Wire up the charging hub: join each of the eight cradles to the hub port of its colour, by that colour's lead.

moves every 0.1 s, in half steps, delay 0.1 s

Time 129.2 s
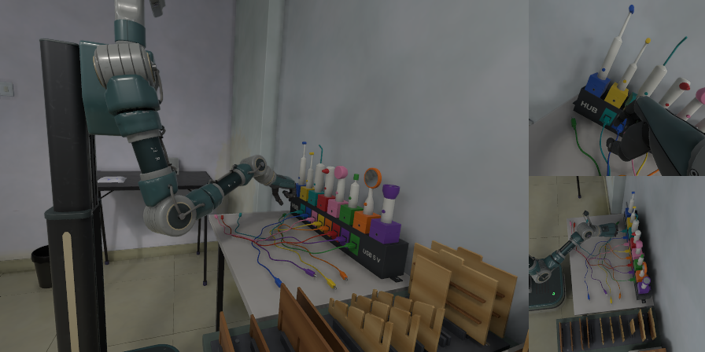C510 R523557488524591535590466528012t515527624i515566626m506543574r490540566l479539559e444547400

R499502546519532512500e511492539
R499504546519532512500e515492540
R499508544519530512500e516492538
R499510544519530512500e516488536
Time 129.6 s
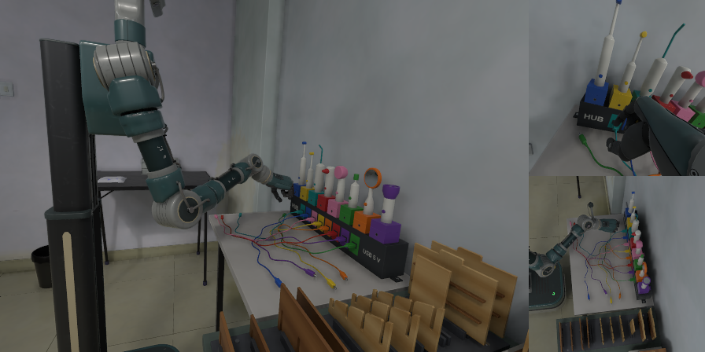C510 R523557497524588542596471505012t515527624i515566626m506543574r490540566l479539559e445546407

R500516542520530510500e519486535
R499524539520532510500e519486533
R500530534522532511500e520486531
R501534530522530511500e519486527
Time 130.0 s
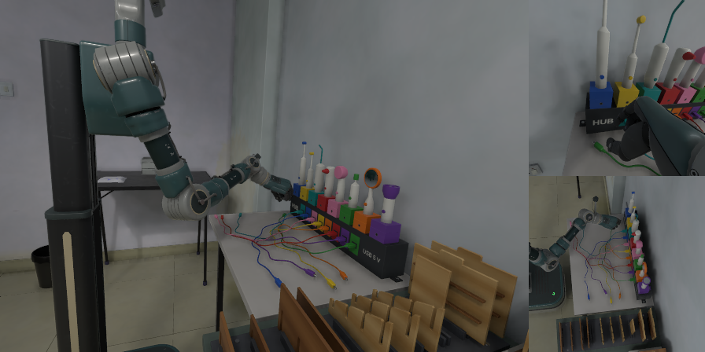C510 R524562507528582550595482476012t515527624i515566626m506543574r490540566l479539559e450542416

R502540521522528511500e520486525
R502538515518526510500e517486520
R502534509514522508500e514488515
R501528504509514505500e512492508
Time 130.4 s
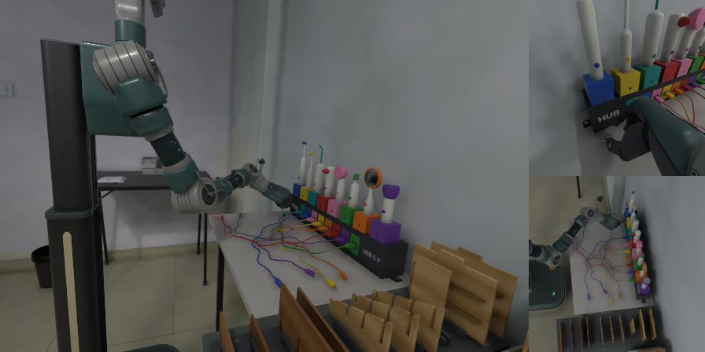C510 R525569512532577555590493457012t515527624i515566626m506543574r490540566l479539559e453540419

R502524501e512494502
Re508496500
R498504499
hold
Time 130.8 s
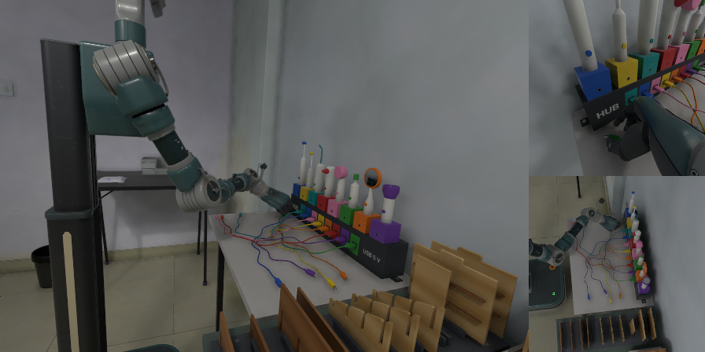C510 R526574512534575556587496452012t515527624i515566626m506543574r490540566l479539559e455539420

hold
R498500499502500501500
R496504499e506498493
R497508497502498501500e512498489
R497510497e513496491
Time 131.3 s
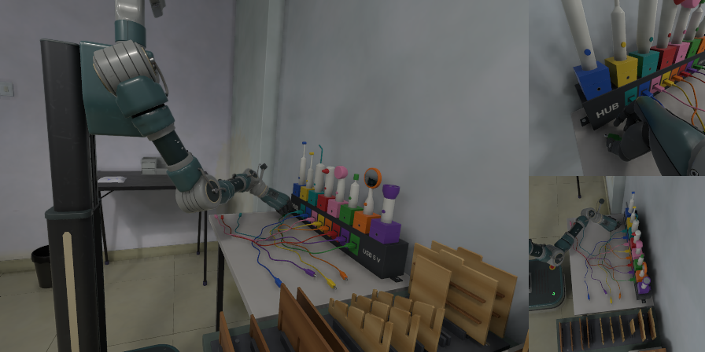C510 R525574512534575557588497452012t515527624i515566626m506543574r490540566l479539559e456539419

R498510499e512494495
R498510499e513494498
R498510499e513494498
R498510499e513494498
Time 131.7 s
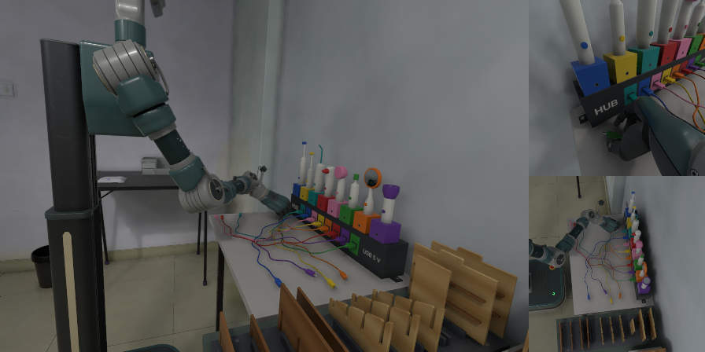C510 R525577512533575557588498452012t515527624i515566626m506543574r490540566l479539559e459538418

R498508501e513494500
R498506501
R498506499
R498500501
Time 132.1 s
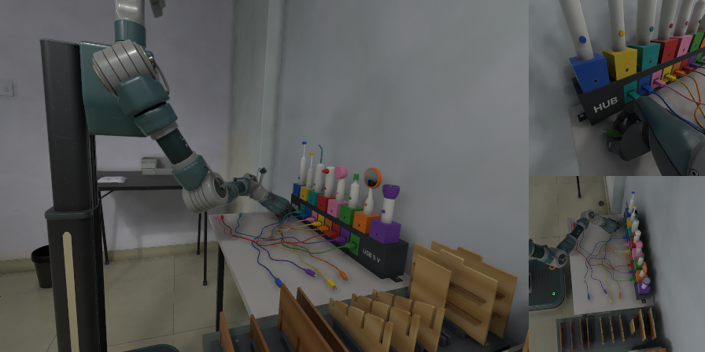C510 R525578512533575558588498452012t516528624i515566626m506543574r490540566l479539559e460537418

hold
R499498502t498499501
hold
hold
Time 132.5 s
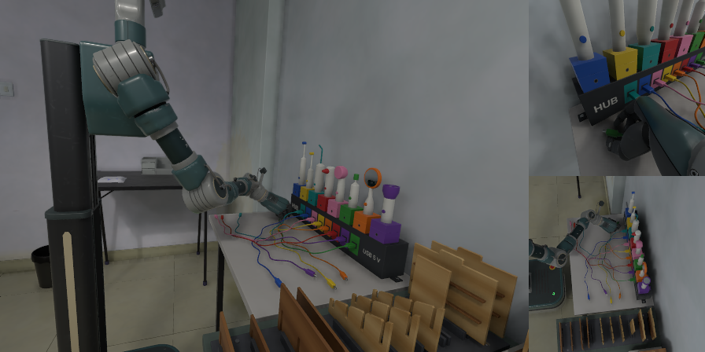C510 R525578512533575558588498452012t516528625i515566626m506543574r490540566l479539559e460537418

Rt498499500
Rt499502500i500498500
R496504499t499506500i500495500
R495508496498500499500i500495500
R497510495t499507500i500494500
Rt498507499i501494500
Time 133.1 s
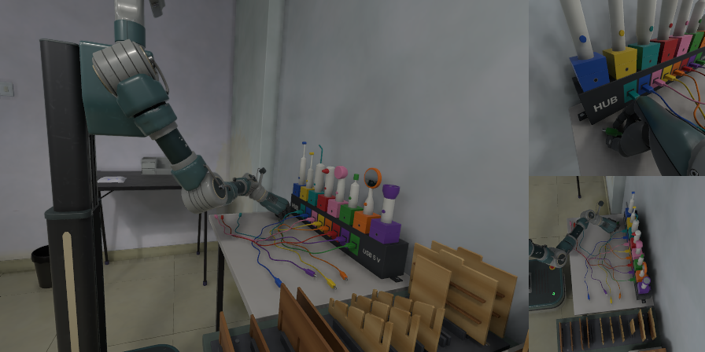C510 R525578512533575558588498453006t518531625i515562626m506543574r490540566l479539559e460537418

Rt497507499i500494500
Rt497507499i500493500
Rt497505498i500496498
Rt499509496i502492496m500500498r500500498l500501499
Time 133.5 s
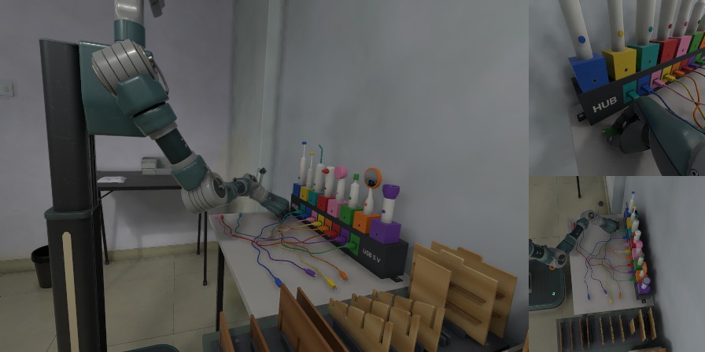C510 R525578511534575557588497453000t517535625i516558627m506543574r490540566l479539559e460537417

Rt499514495i502488495m501500497r500500497l501500497
R496506499t499513496l501501497
R496492499m500500497r500500497
R496474499m500500497r500500497l500500498
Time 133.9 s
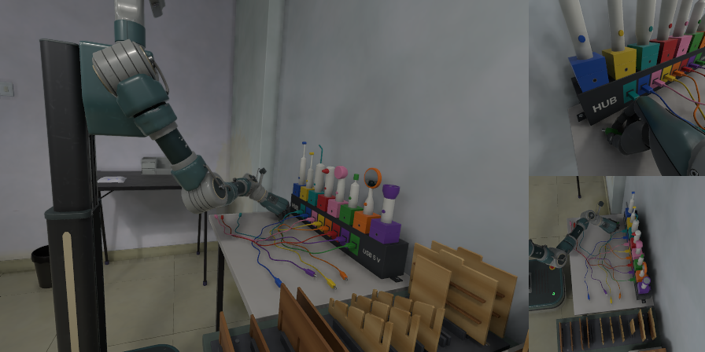C510 R525578511533575557588497453000t517536624i516558626m507543571r490540563l479540556e460537417

R495444496500506500500t500510497i502490496m500500497l500500498
R494422492502512501500t499506498i501493498m500500497r500500497l500500498e508494502
R491412481503518503500i501494498m500500497l500501498e508494500
R491406468503520503500t500507498i501493498e506498500
